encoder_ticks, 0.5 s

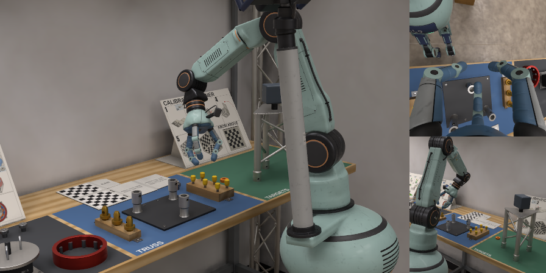R joints -12 7 114 24 77 -55, 278 165 212, -46 34 -82, 57 82 2, 46, tips 0 -31 147, 27 16 147, -27 16 147. Torso joints 271. Base. Camera -768 1410 698, 62 -74 -25, -77 -64 -1
1916,2130,3342,2322,2923,1425,46,0,-31,147,27,16,147,-27,16,147,271,0,0,2048

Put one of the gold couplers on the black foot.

1722,2264,3214,2143,2782,1249,47,0,-32,147,27,16,147,-27,16,147,271,0,0,2048
